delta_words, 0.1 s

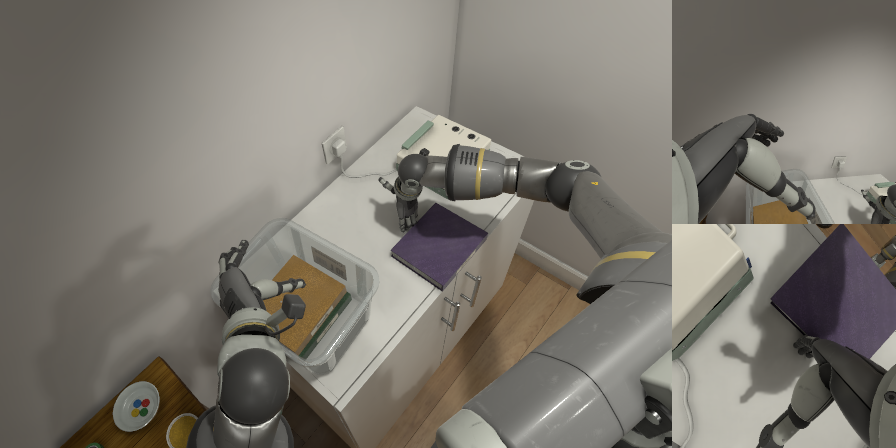R 27 931 719, -58 62 54, 45 79 -42, 81, tips 13 -31 89, 18 110 90, 4 109 92, -10 111 88, -25 104 71. L -164 533 315, 31 60 73, 82 22 -53, 81, tips 13 10 103, 18 -89 104, 3 -89 105, -11 -90 102, -24 -88 86. Camera 1798, -11 81 58, 99 13 0

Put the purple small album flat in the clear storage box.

R right 16 up 1 near 15 tipaway 0t500499500i500500500m500503498r500500500l500501498 L right 0
